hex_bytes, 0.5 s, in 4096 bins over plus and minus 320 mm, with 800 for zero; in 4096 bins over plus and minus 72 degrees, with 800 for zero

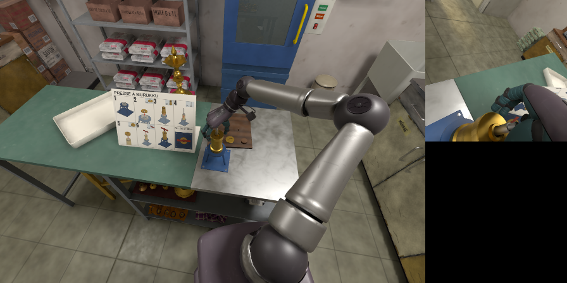R 18 614 516, -1 100 5, -93 1 -36, 64, tips 15 7 124, 24 86 126, 6 87 126, -10 40 66, -21 39 60. Base. Head -6 52. Camera 810, 0 79 62, 100 0 0

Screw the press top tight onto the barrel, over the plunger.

80080080080280283E73D8007FF8008007D88008007D0800800800800800800800800800800800800
